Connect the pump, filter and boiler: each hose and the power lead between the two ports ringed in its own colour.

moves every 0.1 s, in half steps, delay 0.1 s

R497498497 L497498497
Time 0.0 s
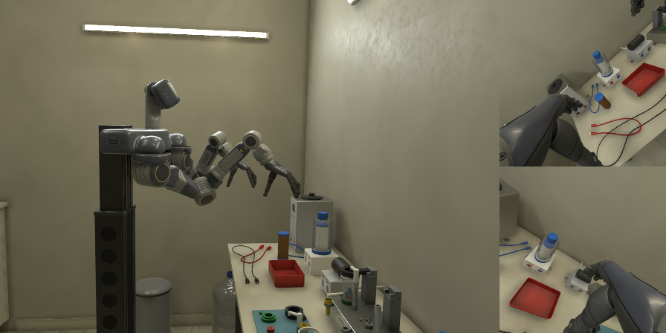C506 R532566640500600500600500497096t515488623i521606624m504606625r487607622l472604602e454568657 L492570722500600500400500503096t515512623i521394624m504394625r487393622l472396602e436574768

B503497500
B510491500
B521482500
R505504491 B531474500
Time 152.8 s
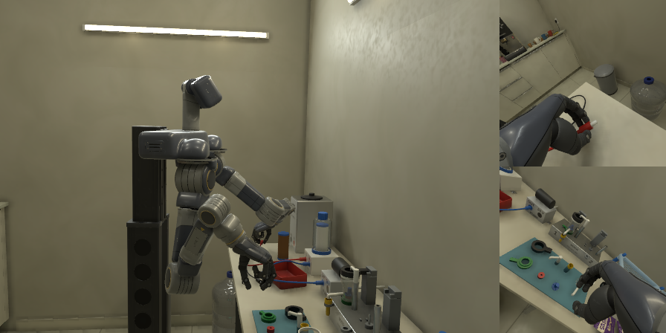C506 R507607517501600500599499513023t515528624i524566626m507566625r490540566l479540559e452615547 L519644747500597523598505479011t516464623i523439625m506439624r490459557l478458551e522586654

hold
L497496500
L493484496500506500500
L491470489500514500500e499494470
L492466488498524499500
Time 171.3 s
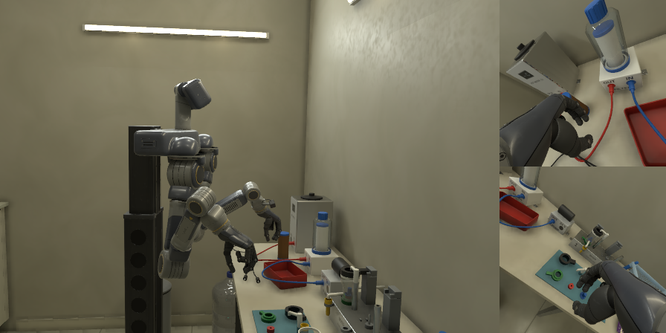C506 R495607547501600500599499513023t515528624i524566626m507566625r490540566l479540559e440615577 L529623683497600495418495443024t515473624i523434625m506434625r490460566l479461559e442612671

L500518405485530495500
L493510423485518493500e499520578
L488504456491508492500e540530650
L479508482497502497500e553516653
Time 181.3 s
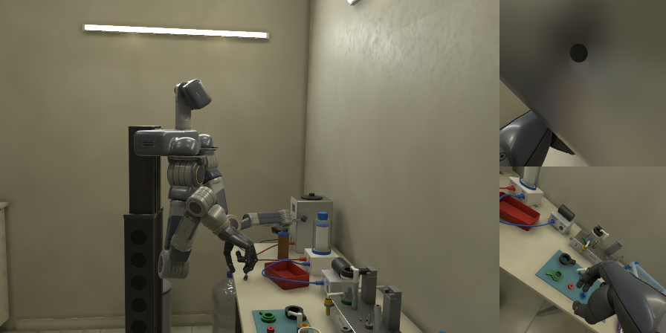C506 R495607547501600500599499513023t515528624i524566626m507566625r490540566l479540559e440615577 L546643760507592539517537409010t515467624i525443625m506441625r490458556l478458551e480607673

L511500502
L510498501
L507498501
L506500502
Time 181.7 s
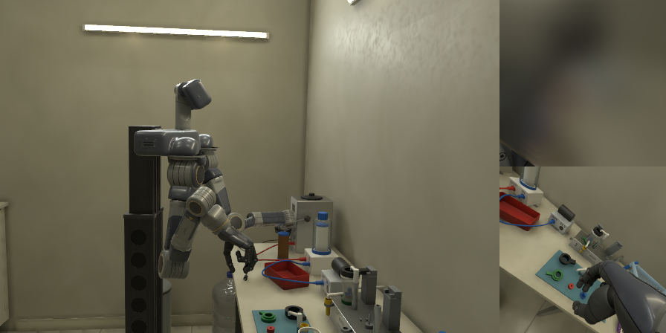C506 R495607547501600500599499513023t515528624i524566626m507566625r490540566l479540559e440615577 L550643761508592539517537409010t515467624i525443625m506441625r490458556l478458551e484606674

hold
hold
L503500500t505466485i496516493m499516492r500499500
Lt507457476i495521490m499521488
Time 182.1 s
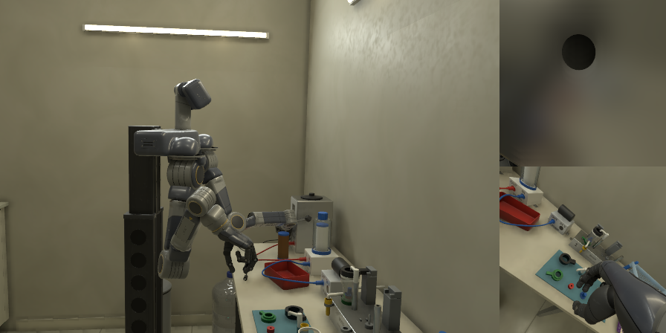C506 R495607547501600500599499513023t515528624i524566626m507566625r490540566l479540559e440615577 L551643761508592539517537409010t514467624i525443625m506441625r490458556l478458551e485605674

L506500500t508456475i495522489m499522488
L508500499t509456475
L511500499i497524489
L514500499500502500500m499523487
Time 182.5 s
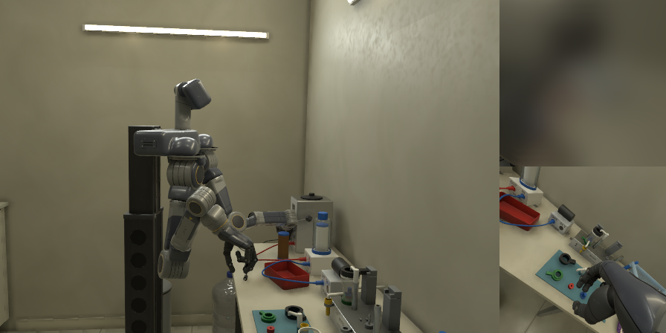C506 R495607547501600500599499513023t515528624i524566626m507566625r490540566l479540559e440615577 L552643761507592539517538409009t512466624i521443625m506441625r490457556l478458551e486605674

hold
hold
Lt510456475i495522489
hold
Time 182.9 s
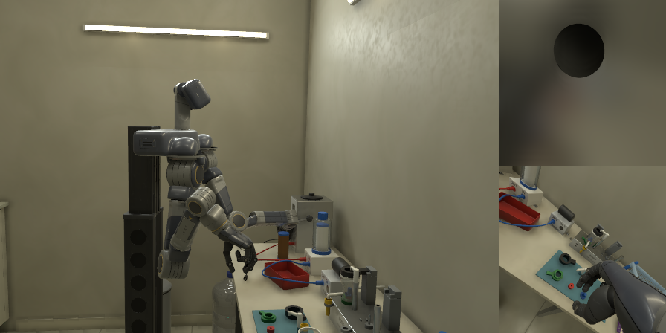C506 R495607547501600500599499513023t515528624i524566626m507566625r490540566l479540559e440615577 L552643761507592539517538409009t512466624i524444625m506440625r490457556l478458551e486605674

hold
L511502496
L514504496
L515504495
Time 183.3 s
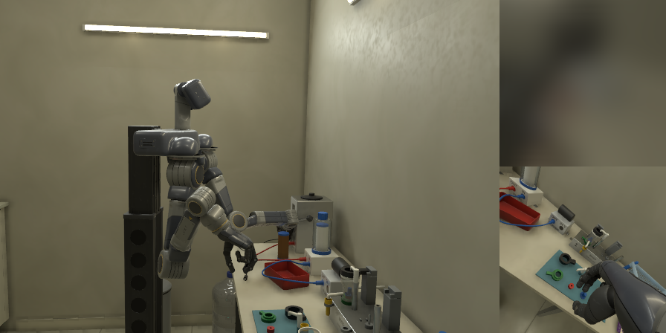C506 R495607547501600500599499513023t515528624i524566626m507566625r490540566l479540559e440615577 L552643761507592539517538409009t511466624i522443625m505440625r490457556l478458551e486605674

L518504494
Lt512457475i497523488m499524486
hold
hold
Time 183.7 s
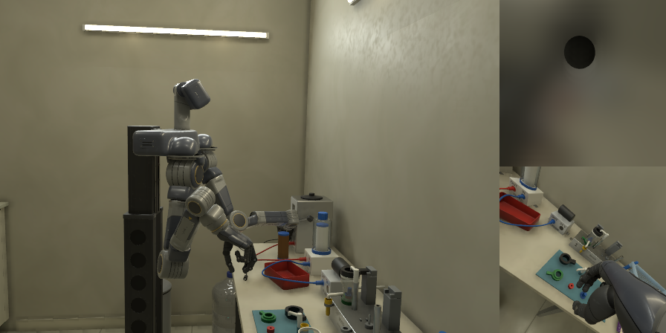C506 R494607547501600500599499513023t515528624i524566626m507566625r490540566l479540559e440615577 L553643761506592540517538409009t511465624i522443625m506440625r490457556l478458551e487604675

L514504496t506476491i498512495m499513494
L511502496t499500500i499500500m499500500
L508502497t499501500i499498500m499499500
L504502498t500503500i499497500m500498500
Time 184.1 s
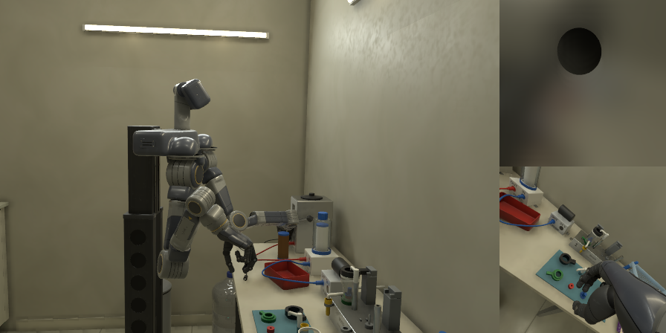C506 R495607547501600500599499513023t515528624i524566626m507566625r490540566l479540559e440615577 L553643761507592539517538409011t510466624i523442626m506439626r490457556l478458551e487605674

L498500499t502503500i499497500m500497500
L496500499500500500500t503507500i500493500m500494499r500501502l500501501
L491500498501494496500t504506500i501492499r500500504l501502505
L486502498502490489500t505505501i501495500m500498500r500501505l500501504
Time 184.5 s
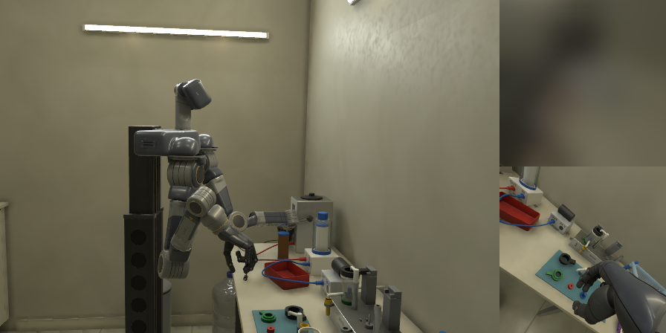C506 R495607547500600500599500513023t515528624i524566626m507566625r490540566l479540559e440615577 L553643761508592539517537409021t511471624i522437626m506434625r490458557l478459551e485605674

L483504498502488486500t503501500r500501503l501502504
L482502500502490486500t501499500i501501500r500503504l500501504
L487500500502494491500t500498500m501501500l501501504
L494500500r500502503l500499503
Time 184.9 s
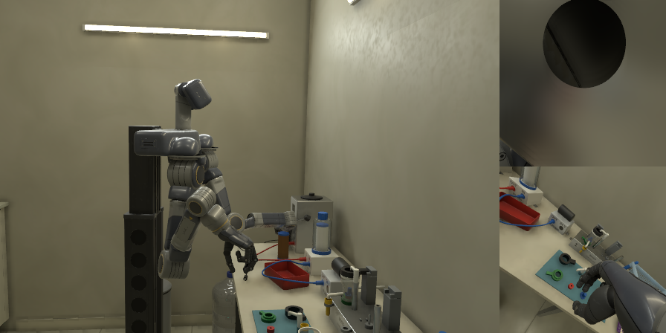C506 R495607547501600500599499513023t515528624i524566626m507566625r490540566l479540559e440615577 L550644760514590541527537411026t515474624i523433625m506433626r490459562l478461556e483607674

Lr500500502l501500502
hold
Lt500496500i500503500m500505499r500499502
Lt500495500i500504500m500506499
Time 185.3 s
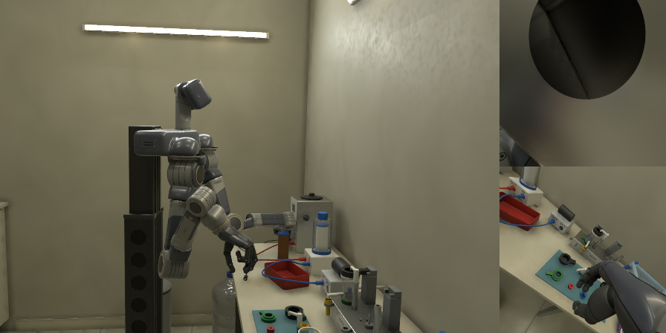C506 R495607547501600500599499513023t515528624i524566626m507566625r490540566l479540559e440615577 L550644760514590542528537412022t515472624i524435625m507435625r490460565l479461560e482607674

Lm500505500
L498500499t500496500i500504500m500504500
Lt500496500i500504500m500504500e508494494
Lt500496500i500504500m500503500
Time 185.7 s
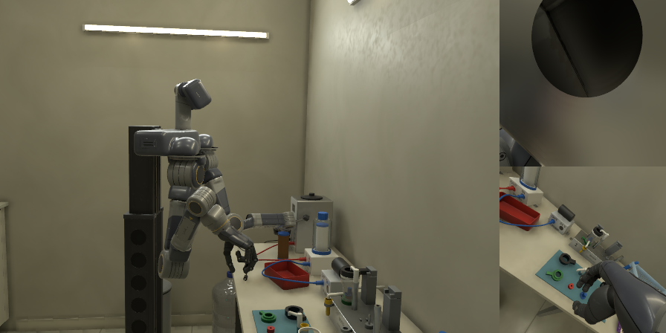C506 R495607547501600500599499513023t515528624i524566626m507566625r490540566l479540559e440615577 L550644760514590542528537412013t515468624i524439625m507440625r490460566l479461560e482607674

L499500502t500499500i499500500m500501500
Lt502481493i498508497m499509496r500500498l500499499
L500498500t505463481i497517492m498518490r500500497l500500497
L504498498t507453469i496524488m498524485l501500497
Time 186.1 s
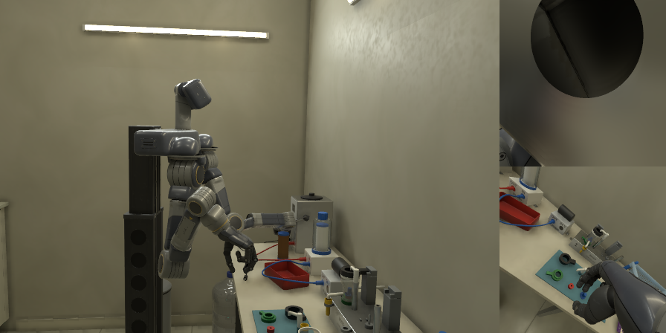C506 R495607547501600500599499513023t515528624i524566626m507566625r490540566l479540559e440615577 L550644760514590542528537411010t515465624i523441625m506441625r490460565l479461559e483606673

L510498498t508454470i496524488m499524485r500500497l501500497
L513498498m502524486r500500497l501499497
L517500499t509455471
L520500499i497525488r500500497l500500498
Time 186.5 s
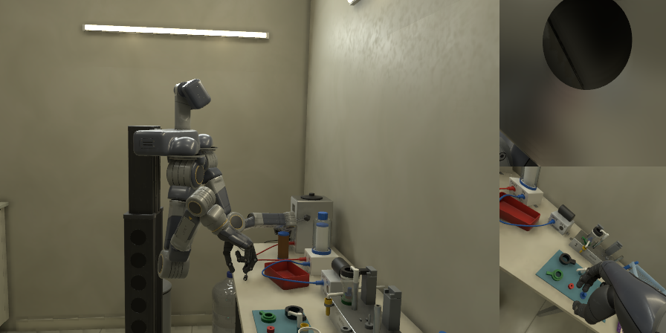C506 R494607547501600500599499513023t515528624i524566626m507566625r490540566l479540559e440615577 L550644760513590542529537412007t512463623i522441625m506441625r490460561l479460555e484605674

L522500495t510455471m499526485l500500498
L524500494r500499497l500500498
L526500491
L526502488t511455471m499527484r500499498l500499498
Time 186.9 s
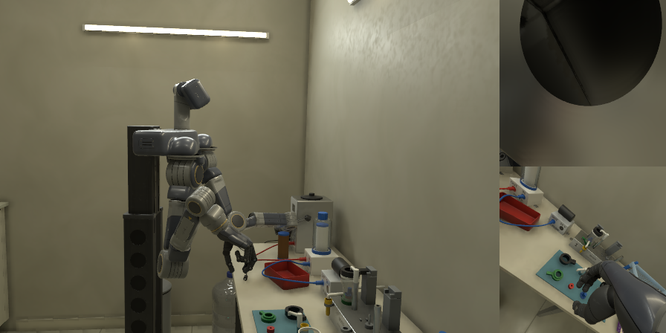C506 R494607547501600500599499513023t515528624i524566626m507566625r490540566l479540559e440615577 L551644760512590542530537412007t511462623i523441625m505440626r490460559l479460553e485605674

L525502487
hold
Li495527488m499528483r499499499l500499499
hold
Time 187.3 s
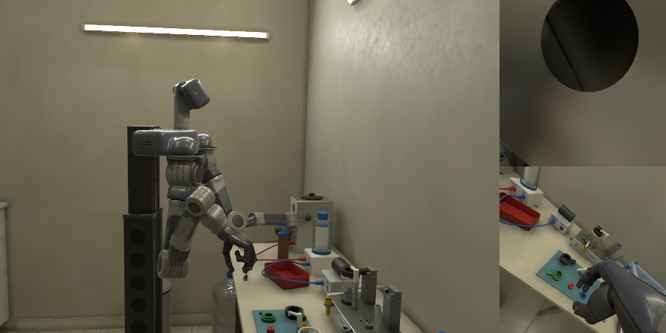C506 R494606547501600500599499513023t515528624i524566626m507566625r490540566l479540559e440615577 L551644760512590543530537412007t512461623i524440625m505439626r490459557l478459551e486605674

hold
L529498488i495528487m499529483r500498499
L530498486
L530498486498504499500
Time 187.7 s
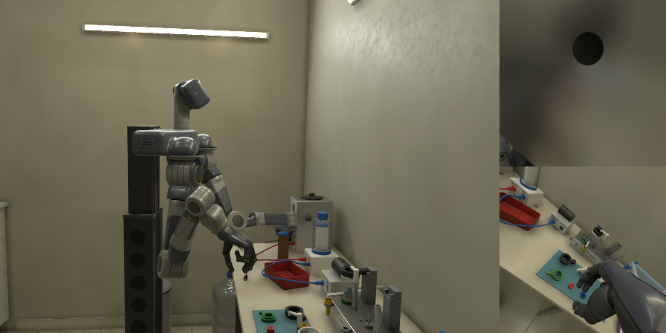C506 R494607547501600500599499513023t515528624i524566626m507566625r490540566l479540559e440615577 L552644759512590543530537412007t513461623i523439626m505439627r490457556l478458551e486604674

L527498487
L527498487
hold
hold
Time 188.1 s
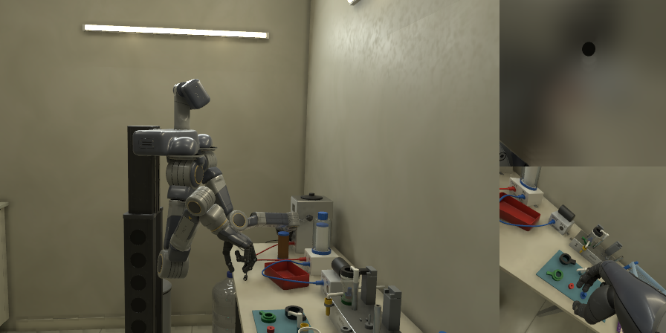C506 R494606548501600500599499513023t515528624i524566626m507566625r490540566l479540559e440615577 L552644759511590542531537413007t512460623i523439626m505439627r490457556l478458551e487604674

hold
L516498490
L505496494
L498496496
L495494496
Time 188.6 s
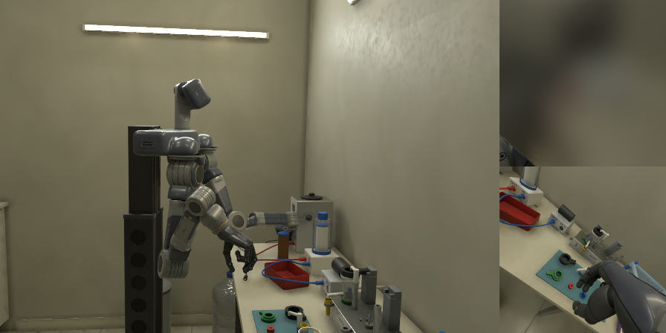C506 R495607547501600500599499513023t515528624i524566626m507566625r490540566l479540559e440615577 L552643759513590542529537412007t513461623i523439626m506439627r490457556l478458551e485605673

L495494496
hold
hold
R498498496500512500500 L500496497t507459475i496527488m499526485r500501501l500500501
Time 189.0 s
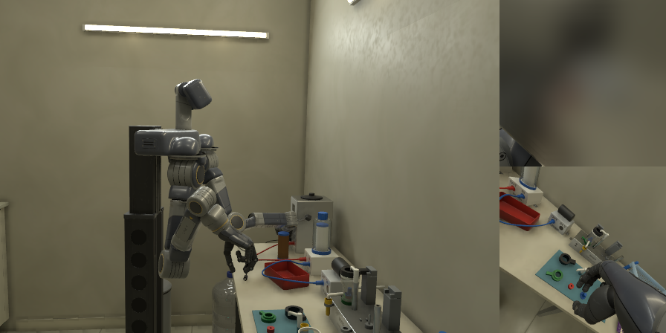C506 R495607547501600500599500513023t515528624i524566626m507566625r490540566l479540559e440615577 L551643759514590542529537412007t514461623i523439626m506440627r490457556l478458551e484606673

R501498493502526501500e514504512 L501498498t504477489i498515494m500514492r500502503l501501503
R502496489503538503500 Lt501501499i500500498m500499497r500501505l501502507
R503496487502548504500e520504517 Lt501511501i500495499m501494499r500502506l500502504
R504492483502556501500e524504521 Lt500512501i500495499m500494499r500501504l500501503
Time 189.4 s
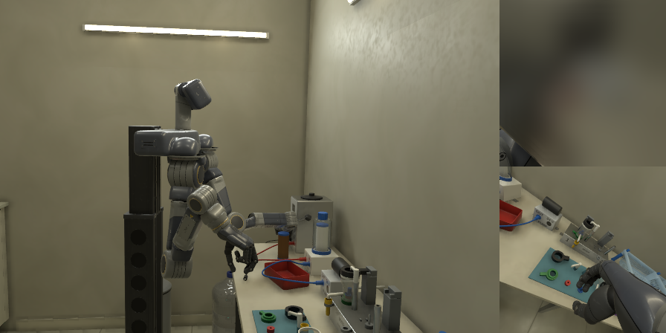C506 R496606545499600501599502486023t515528624i524566626m507566625r490540566l479540559e443616580 L551643759514590542529537412012t515464623i524437625m506437625r490458561l478460556e484606673

R506488484504560498500e517502517 L498494499t501512502i500496500m500495500r500500502l500500502
R507486485504560495500 L489480498t500504501i500498500m500498500r500500502
R510484488502560494500 L478462495499502502500r500500502
R511484491504560493500 L469442481496508502500t500498500i500501500m500501500r500500502l501500502
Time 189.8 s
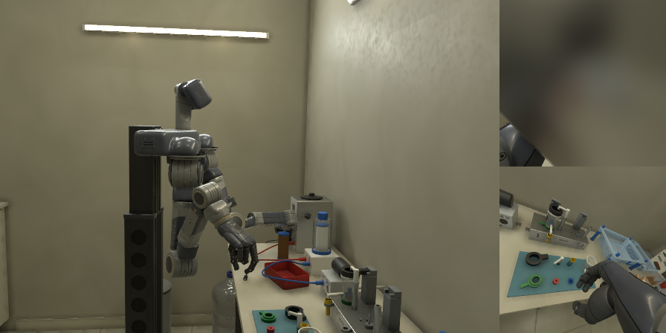C506 R498604542502600504586501448023t515528624i524566626m507566625r490540566l479540559e446616582 L550640759514590542529537411026t515475625i524433625m506433625r490459563l478461558e483606673

R512482492506560490500 L459430468493514502500r500500502
R512484495508560488500 L444432467486522504500e446514483
R513486498508558488500 L432442478478524507500r500501501
R510490501508544491500 L440458496481518507500
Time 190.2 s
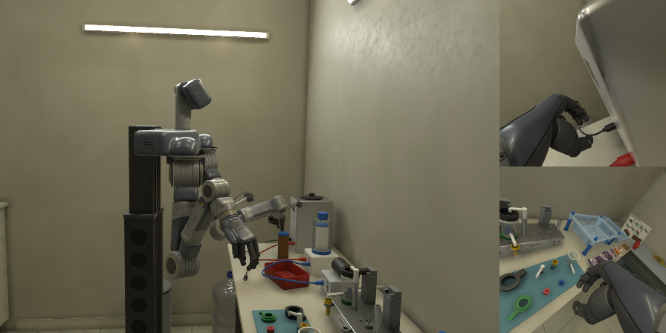C506 R501600541513599506549499413023t515528624i524566626m507566625r490540566l479540559e447616579 L538625751517594529514527405024t515473625i524434625m506434625r490459566l479461559e471609669

R507494501507530492500 L456476512486510507500
R506496502505524494500 L462484517488506508500
R506496502505524494500 L462484517488504508500
R506496502505522494500e521500503 L463484516489502506500
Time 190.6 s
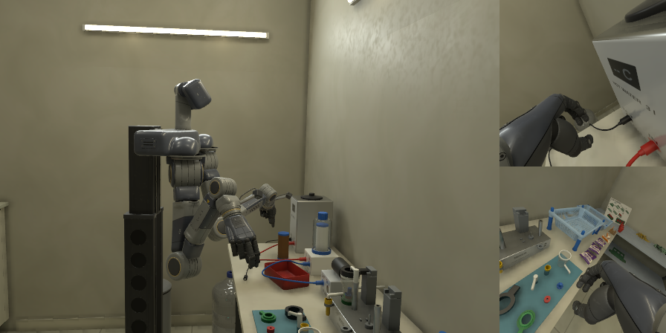C506 R504599541520598507530501405023t515528624i524566626m507566625r490540566l479540559e449615576 L529621754513597519507518402024t515473625i524434625m506434625r490460566l479461559e472609670

R504496501504518495500e534502522 L470486514490502505500
R502500504504514498500e534502532 L480490511495502503500
R502502504504512498500e528502532 L485492508495500503500
R502502504503512497500e523500528 L485492505495500503500
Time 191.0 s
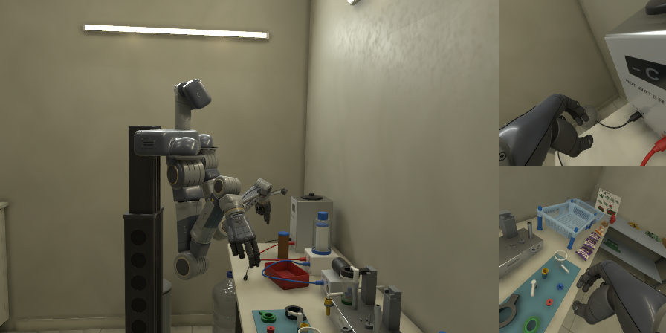C506 R505599541523597508519504402023t515528624i524566626m507566625r490540566l479540559e454616580 L525619755510598514505513401024t515473625i524434625m506434625r490460566l479461559e474609670

R502500504503512497500e520500525 L485492505497500503500
R502500504503512497500e520498523 L485492505497502503500
R502500504504512498500e520498520 L483490507495502503500
R502500504504512498500e520496520 L485490508495500503500
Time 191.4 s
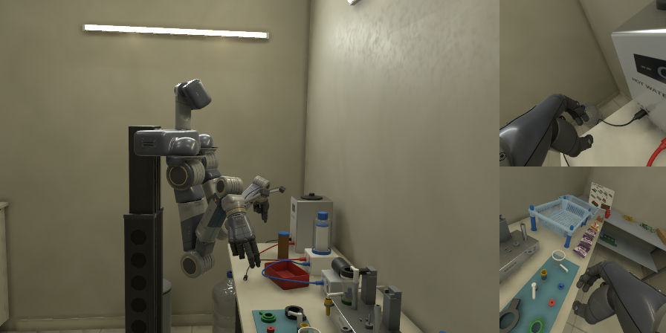C506 R505599542525596508510506401023t515528624i524566626m507566625r490540566l479540559e459616586 L522617756508599510504510401024t515473625i524434625m506434625r490460566l479461559e477608670

R503500503503512497500e517496520 L486492507496500505500
R503500503503514497500e519496521 L483492507496502505500
R505504510507524495500e527494533 L478486507493502505500
R508510515510534495500e530490547 L474482509492502506500
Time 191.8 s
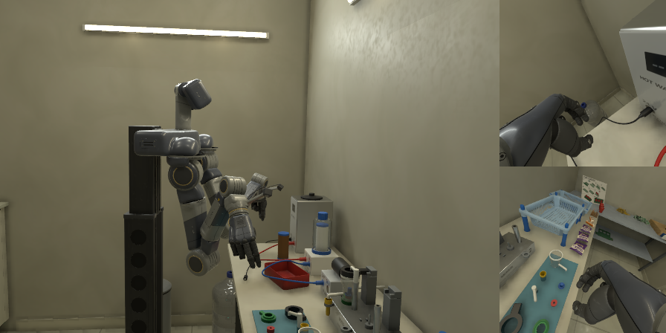C506 R507599543528596508499509400023t515528624i524566626m507566625r490540566l479540559e463615591 L518615758505600507503506400024t515473625i524434625m506434625r490460566l479461559e481606671

R513514519514542496500e534484556 L474482509492500506500
R513520527517550496500e533480563 L479484509493500505500
R515528534517554499500e528476572 L485488505495502503500
R517534541517556502500e527472576
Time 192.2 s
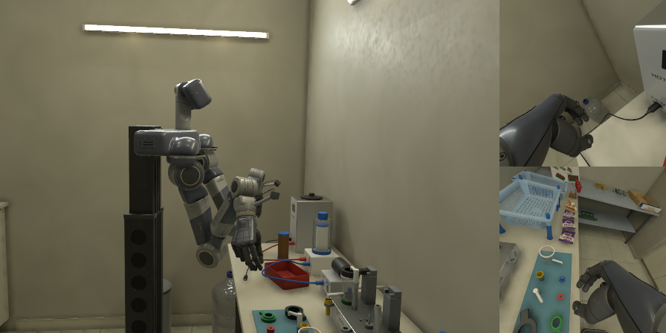C506 R510603548534594507466520408023t515528624i524566626m507566625r490540566l479540559e469612603 L513611759501600501502501400024t515473625i524434625m506434625r490460566l479461559e487604673

R516536546515554505500e527466576 L496498499499500502500
R514538549515554507500e526458580
R511540554515552510500e525448582
R509542560512552513500e520444578
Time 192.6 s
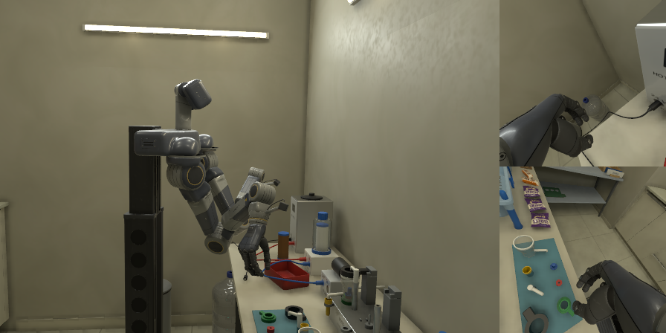C506 R513613560532595504427527437023t515528624i524566626m507566625r490540566l479540559e475602624 L513611759500600500502500400024t515473625i524434625m506434625r490460566l479461559e489603673

R506546566510552513500e517440575
R501548572507550517500e514430576
R496548581504548520500e510422574
R490548589500546518500e502420568
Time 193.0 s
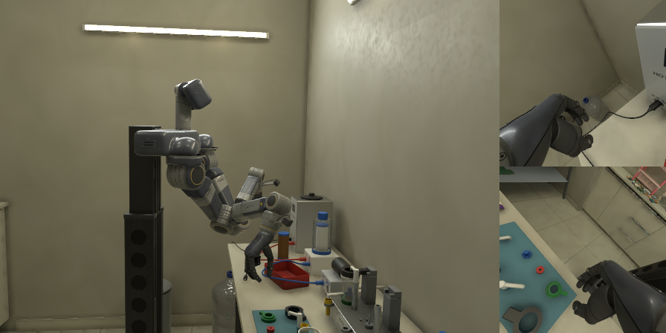C506 R514622574522598499408520466023t515528624i524566626m507566625r490540566l479540559e477591637 L513611759500600500502500400024t515473625i524434625m506434625r490460566l479461559e489603673

R481544589497542519500e500420558
R475538584494536519500e501420548
R474530573493528518500e506426536
R476524556494522513500e506444524
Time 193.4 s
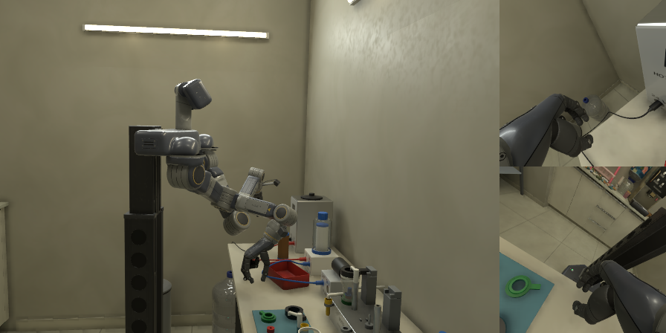C506 R509632593506599492400506494023t515528624i524566626m507566625r490540566l479540559e477574650 L513611759500600500502500400024t515473625i524434625m506434625r490460566l479461559e489603673

R479516543497516510500e504460514
R484510528498510509500e505474507
R488506516499506504500e506484502
R495502506499504502500e504492501
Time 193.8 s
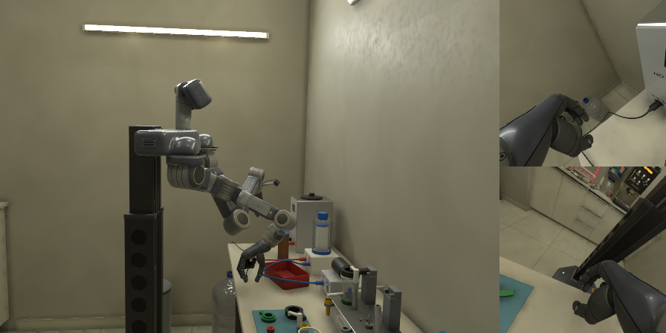C506 R504635602497599488400498505023t515528624i524566626m507566625r490540566l479540559e477563655 L513611759500600500502500400024t515473625i524434625m506434625r490460566l479461559e489603673

R497500500
hold
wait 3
R498500496
R500500494 L497498497
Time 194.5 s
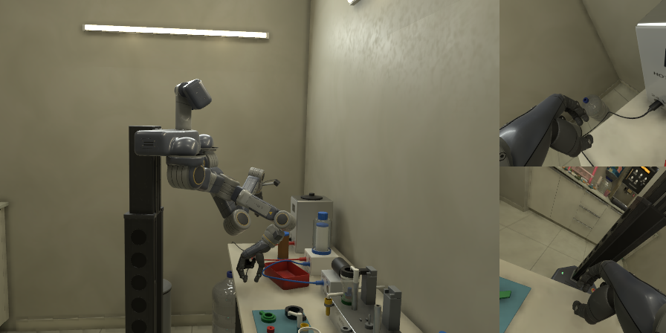C506 R504635602497599488400498506023t515528624i524566626m507566625r490540566l479540559e477563655 L513611759500600500502500400024t515473625i524434625m506434625r490460566l479461559e489603673

hold
hold
hold
B499505500
B498515500
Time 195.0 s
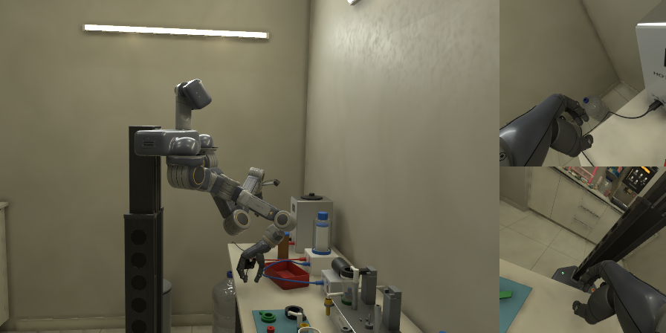C506 R504635601497599488400498506023t515528624i524566626m507566625r490540566l479540559e478563654 L513611759500600500502500400024t515473625i524434625m506434625r490460566l479461559e489603673

B496528500
B495540500
B494550500
B493555500
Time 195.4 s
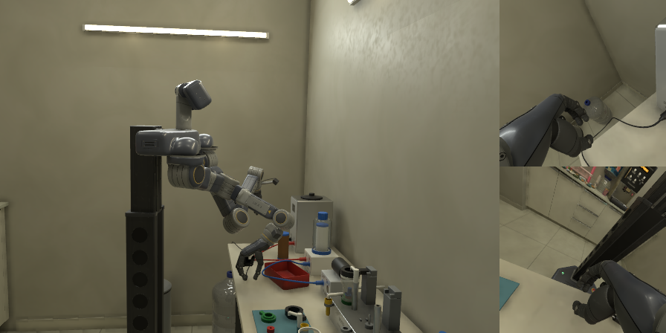C506 R503636614497599488400498506023t515528624i524566626m507566625r490540566l479540559e476563671 L511611772500600500502500400024t515473625i524434625m506434625r490460566l479461559e487603690

R499500502 B493555500
B493552500
B494546500
B495537500
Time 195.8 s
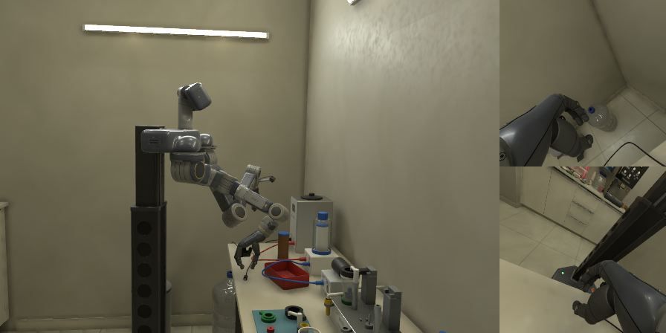C506 R500635640497599487400498506023t515528624i524566626m507566625r490540566l479540559e473563694 L509611798500600499502499400024t515473625i524434625m506434625r490460566l479461559e485603713

B497525500
B498512500
hold
hold
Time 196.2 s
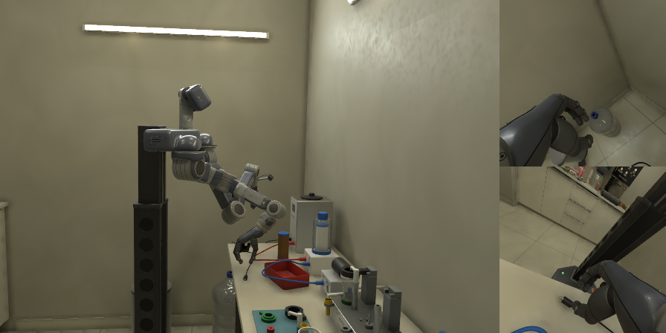C506 R499635649497599487400498506023t515528624i524566626m507566625r490540566l479540559e473563701 L508611807500600499502499400024t515473625i524434625m506434625r490460566l479461559e484603720

hold
hold
hold
hold
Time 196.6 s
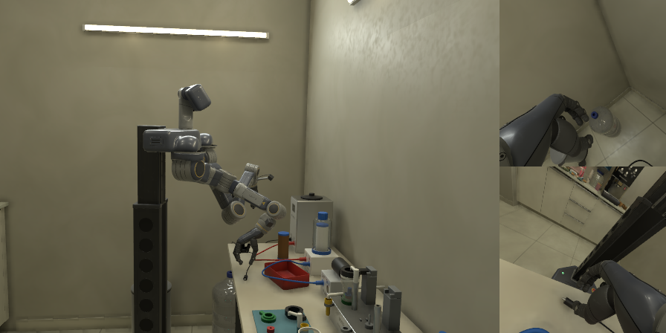C506 R499636648497599488400498506023t515528624i524566626m507566625r490540566l479540559e473563701 L508611805500600500502500400024t515473625i524434625m506434625r490460566l479461559e484603720

hold
hold
R500512497i500501500m500501500
R498524499
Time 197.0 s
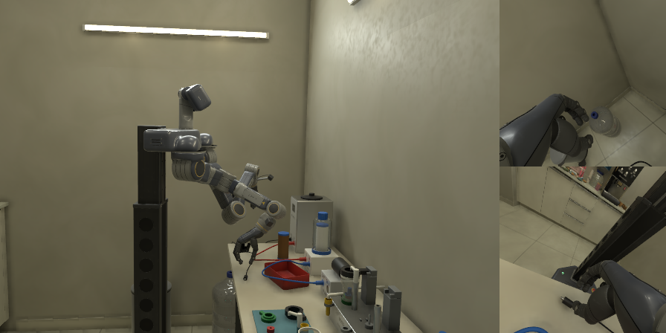C506 R499636648497599488400498506023t515528624i524566626m507566625r490540566l479540559e473564701 L508611806500600500502500400024t515473625i524434625m506434625r490460566l479461559e484603720

R498534499
R498538499
R498540499
R498538499
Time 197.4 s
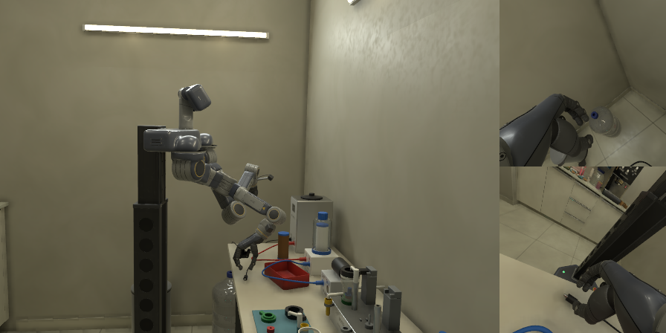C506 R500643648497599488400498506024t515528624i524567626m507567625r490540566l479540559e473567700 L508611806500600499502499400024t515473625i524434625m506434625r490460566l479461559e484603720

R498534499
R498528499
R498520499
R498512499
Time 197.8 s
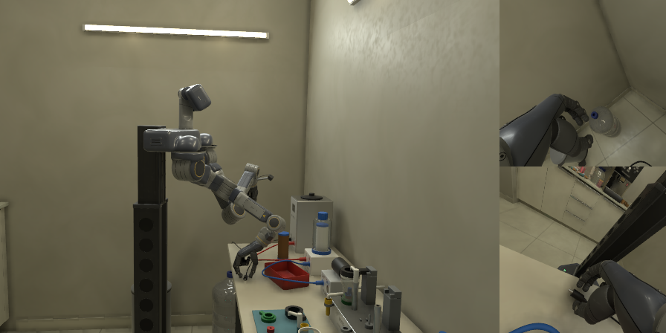C506 R500651648497599487400498506024t515528624i524567626m507567625r490540566l479540559e474571698 L508611806500600500502500400024t515473625i524434625m506434625r490460566l479461559e484603720

R498506499e507496498
hold
Rt500499501m500500501
hold
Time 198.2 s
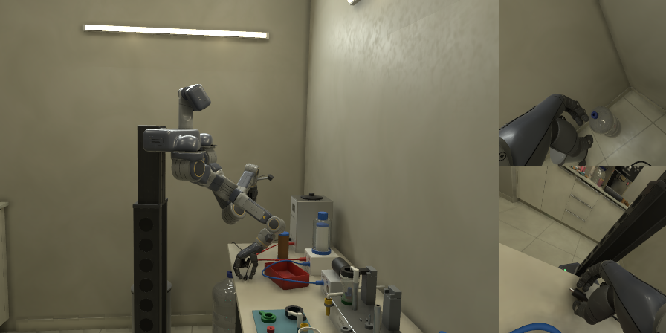C506 R500651648497599487400498506024t515527624i524567626m507566625r490540566l479540559e474570698 L508611806500600499502499400024t515473625i524434625m506434625r490460566l479461559e484603720

Rt500503501i500495500m500497501
Rt500505500i500494500m500496501
R498508499t500506500i500494500m500495500
Rt500507499i500494500m500495500
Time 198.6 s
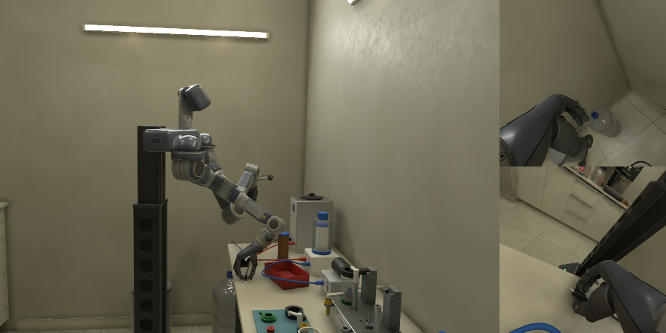C506 R500651648497599488400498506020t515529625i524562626m507564625r490540566l479540559e474570698 L508611806500600499502499400024t515473625i524434625m506434625r490460566l479461559e484603720

Rt500507499i500494499m500495500
Rt500507499i500494499m500495500
Rt500502499i500499499m500495500
Rt500504499i499499500m499500500
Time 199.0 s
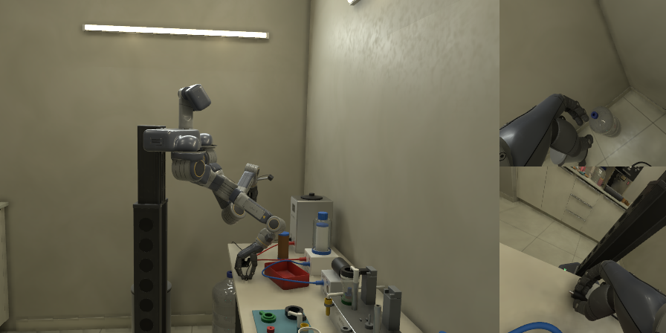C506 R500651648498599488400498506013t515530625i524558626m507559625r490540566l479540559e474570698 L508611806500600499502499400024t515473625i524434625m506434625r490460566l479461559e484603720

Rt501514496i498494498m499497498r500500499l500500499
Rt502525491i498489496m499493496r500500497l500500497
R497508500502500501500t504532487i497486494m499489494
Rt503530488i497486494m499488495r500500497
